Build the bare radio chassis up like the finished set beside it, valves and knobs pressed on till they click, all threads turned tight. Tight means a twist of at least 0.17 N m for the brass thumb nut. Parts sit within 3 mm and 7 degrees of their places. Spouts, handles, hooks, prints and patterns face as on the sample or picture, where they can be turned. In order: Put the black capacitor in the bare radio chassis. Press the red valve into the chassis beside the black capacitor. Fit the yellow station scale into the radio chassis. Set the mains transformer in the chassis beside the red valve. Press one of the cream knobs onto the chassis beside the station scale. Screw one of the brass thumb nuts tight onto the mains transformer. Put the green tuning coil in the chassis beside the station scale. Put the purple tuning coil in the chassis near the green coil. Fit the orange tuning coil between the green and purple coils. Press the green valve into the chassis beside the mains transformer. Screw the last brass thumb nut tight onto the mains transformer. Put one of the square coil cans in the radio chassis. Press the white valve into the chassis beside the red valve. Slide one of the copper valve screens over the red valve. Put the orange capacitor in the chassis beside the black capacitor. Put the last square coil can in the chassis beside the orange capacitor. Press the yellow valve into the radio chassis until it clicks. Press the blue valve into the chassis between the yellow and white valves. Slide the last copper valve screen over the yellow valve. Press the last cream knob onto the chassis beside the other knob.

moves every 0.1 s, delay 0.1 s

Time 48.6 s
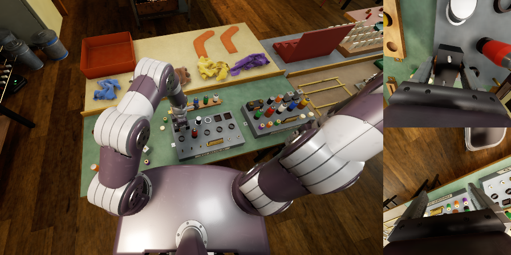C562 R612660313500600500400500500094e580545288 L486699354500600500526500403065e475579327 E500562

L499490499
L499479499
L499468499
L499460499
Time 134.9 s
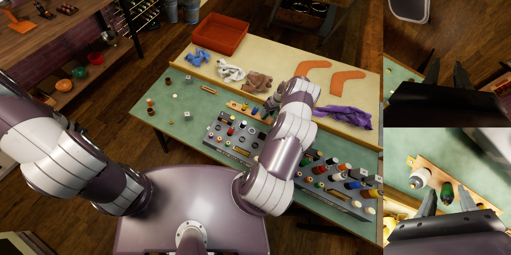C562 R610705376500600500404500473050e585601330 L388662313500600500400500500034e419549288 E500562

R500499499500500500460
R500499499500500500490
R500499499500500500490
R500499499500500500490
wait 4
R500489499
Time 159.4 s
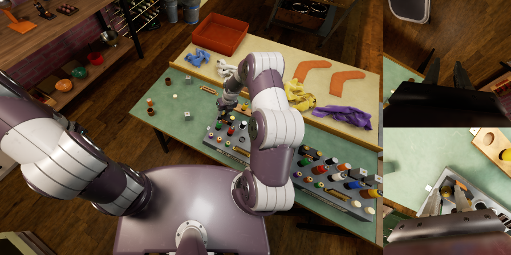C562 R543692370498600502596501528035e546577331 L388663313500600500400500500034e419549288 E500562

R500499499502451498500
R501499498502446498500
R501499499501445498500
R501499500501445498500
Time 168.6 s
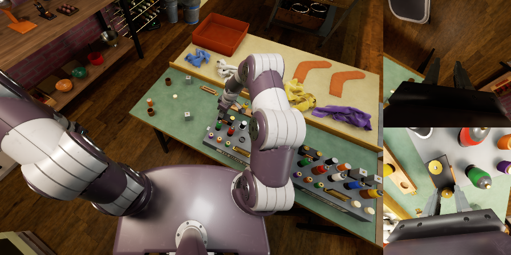C562 R543693370497600503455501411034e546578330 L388663313500600500400500500034e419550287 E500562

R501499499502445498500
R500499499502446498500
R500499499502446498500
R501499499502445498500
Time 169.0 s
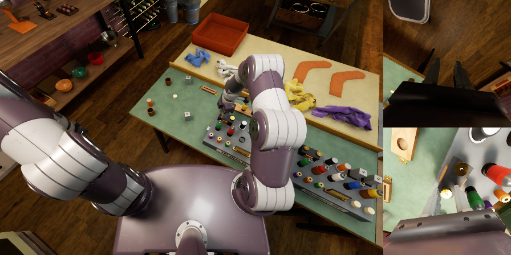C562 R543693370497600503536504407034e546578330 L388663313500600500400500500034e419550288 E500562

R501499500502445498500
R501499500502446498500
R501499499502449498500
R501499498501469498500
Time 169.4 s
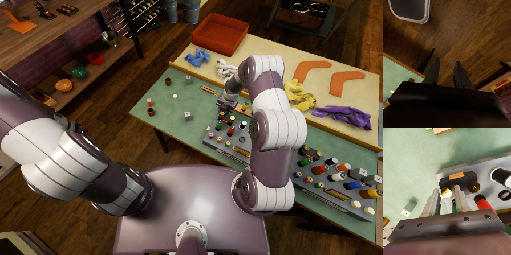C562 R543693370497600503593504463034e546578330 L388663313500600500400500500034e419550287 E500562

R500499499500489499500
hold
R501500499500500501466
hold
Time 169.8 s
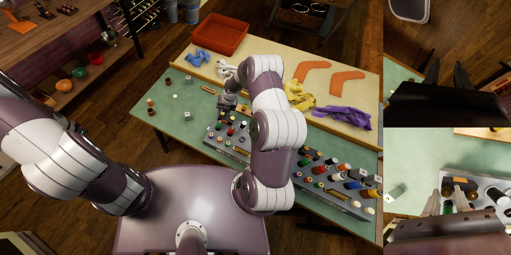C562 R543693370498600502598503482034e546578330 L388663313500600500400500500034e419550288 E500562

R501499499500501500500
hold
R502499499500504500500
R502499499500523501500
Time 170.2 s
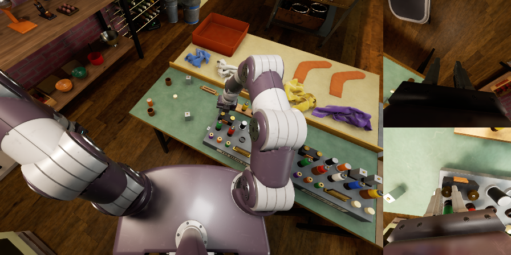C562 R543693370497600502598503480024e546578330 L388663313500600500400500500034e419550287 E500562

R502499499499544501500
R502499499498553502500
R503499499499555503500
R503499498499556503500
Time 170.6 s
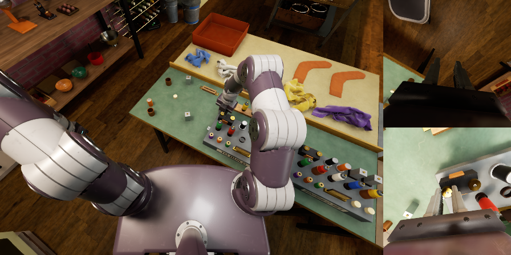C562 R543693370498600502567503426024e546578330 L388663313500600500400500500034e420550287 E500562

R503500498499556503500
R503500498499556502500
R503500498499555502500
R503500497498555502500
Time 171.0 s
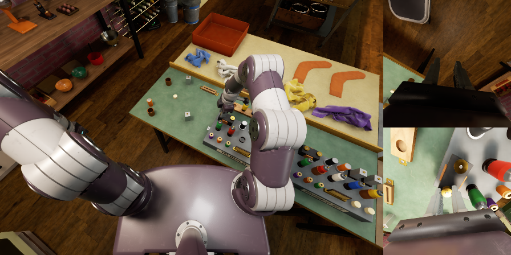C562 R543693371497600503490503401024e546578330 L388663313500600500400500500034e420550287 E500562

R503500497497555502500
R503500497497555502500
R503499497498556502500
R503499497498556503500
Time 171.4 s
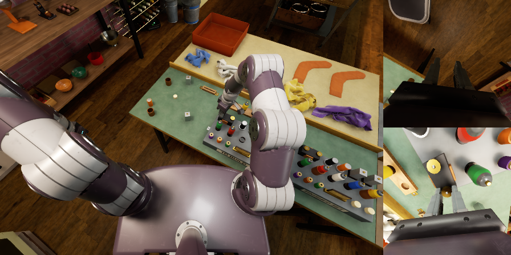C562 R543693371497600504420500440024e546578330 L388663313500600500400500500034e420550287 E500562

R503499496497555503500
R502499496497555503500
R502499497498556503500
R502499497498555503500
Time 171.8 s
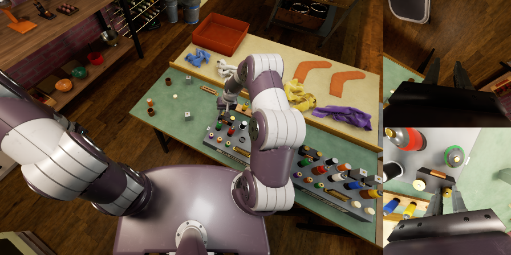C562 R543693370498600504402498520024e546578330 L388663313500600500400500500034e420550287 E500562

R502499497498555504500
R502499497499555504500
R502499497499555503500
R502499497499556503500
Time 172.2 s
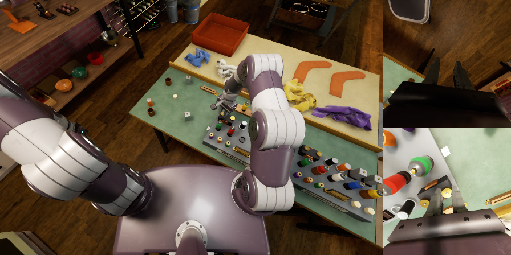C562 R543693370498600503448496585024e546578330 L388663313500600500400500500034e420550287 E500562

R501499497499556503500
R501499497499555503500
R501499497498555503500
R501499497498556502500
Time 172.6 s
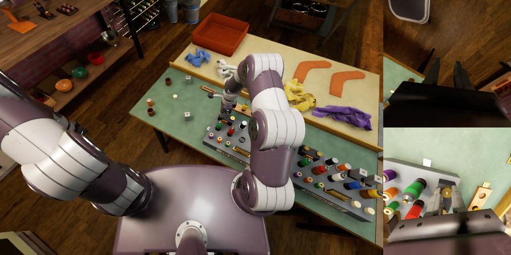C562 R543693370497600503529497596024e546577330 L388663313500600500400500500034e419550287 E500562

R502499498498556502500
R502499498498555503500
R501499498498551502500
R501499499499533501500
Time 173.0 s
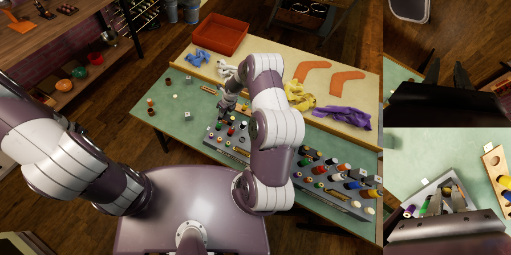C562 R543693370497600503590501544023e546578331 L388663313500600500400500500034e419550287 E500562

hold
hold
hold
R501499500500501500512
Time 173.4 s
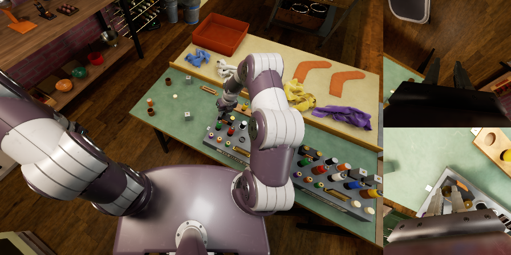C562 R543693370498600503596502527022e546578331 L388663313500600500400500500034e419550288 E500562

hold
hold
hold
R501499499500488500500
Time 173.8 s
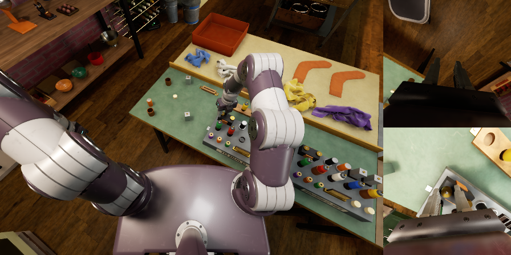C562 R543693370498600503597501526034e546578331 L388663313500600500400500500034e419550287 E500562

R501499499501465499500
R501499499502450498500
R501499499502446498500
R500499499501446498500
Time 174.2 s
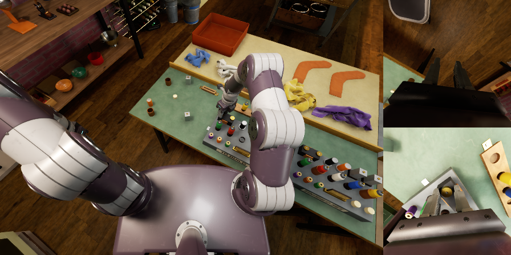C562 R543693370498600503569499573034e546577331 L388663313500600500400500500034e419550287 E500562

R500499499501446498500
R501500499501446498500
R501500499502445498500
R501499499502445498500
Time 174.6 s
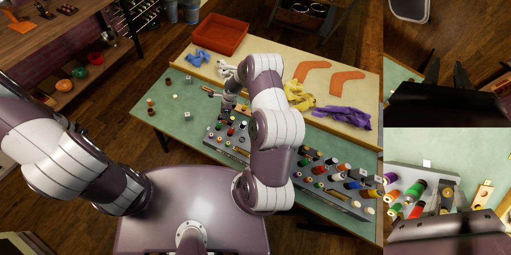C562 R543693370498600503493497600034e546578330 L388663313500600500400500500034e419550287 E500562

R501499499501446498500
R501499499501445498500
R500499499501445498500
R500499499501446498500
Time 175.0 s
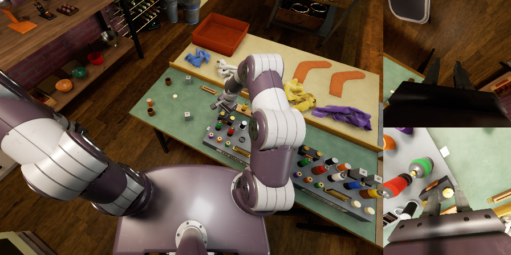C562 R543693370498600503421496561034e546578330 L388663313500600500400500500034e419550288 E500562

R501500499501446498500
R501500499502446498500
R501499499502445498500
R501499499501446498500
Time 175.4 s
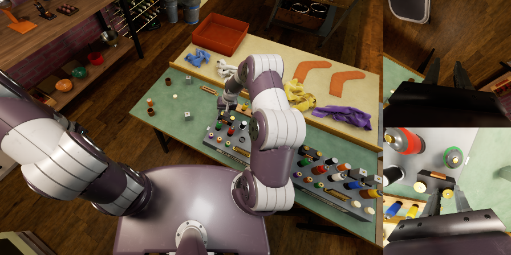C562 R543693370497600503401498483034e546578330 L388663313500600500400500500034e419550287 E500562

R501499499501446498500
R500499499502445498500
R500499499502445498500
R501499499501446498500
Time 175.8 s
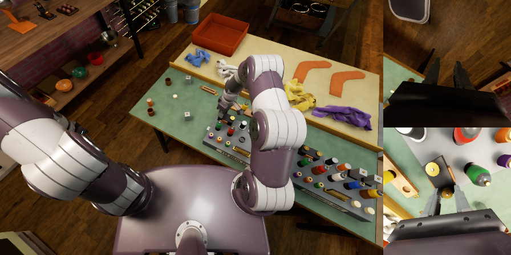C562 R543693370497600503447501416034e546578330 L388663313500600500400500500034e419550287 E500562

R501499499501446498500
R501499499502445498500
R501499499502446498500
R501499499502445498500
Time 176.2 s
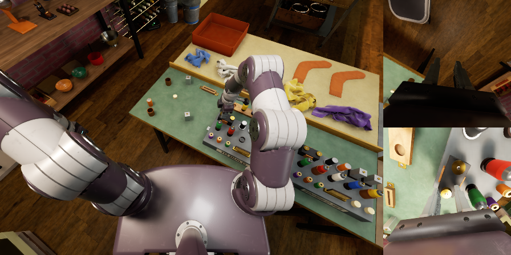C562 R543693370497600502526503403034e546578330 L388663313500600500400500500034e419550287 E500562

R500500499502445498500
R500500499502446498500
R501499499502446498500
R501499500501458499500
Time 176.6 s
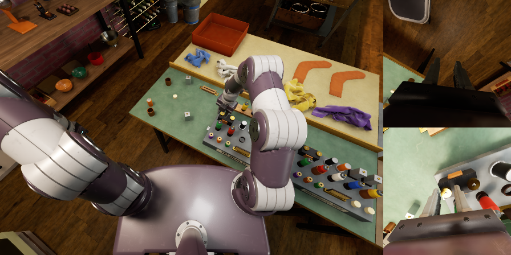C562 R543693370497600503589504454034e546578329 L388663313500600500400500500034e419550287 E500562

R501499499500480499500
R501499499500495500500
hold
R501500499500500500466
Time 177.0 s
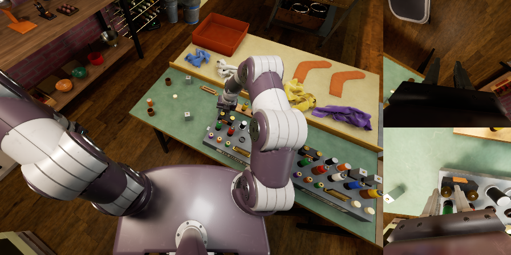C562 R543693370497600502598503481034e546578329 L388663313500600500400500500034e419550287 E500562

hold
R501499499
hold
R502499499500513500500
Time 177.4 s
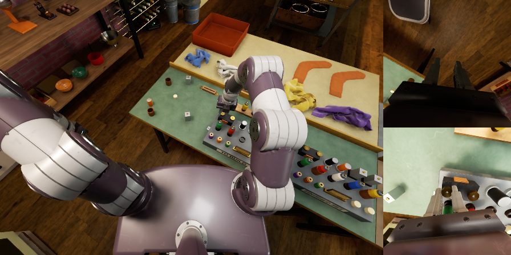C562 R543693370497600502598503482024e546579329 L388663313500600500400500500034e420550287 E500562

R502499499499534501500
R502499499499549502500
R502499499499553502500
R502500498499554502500
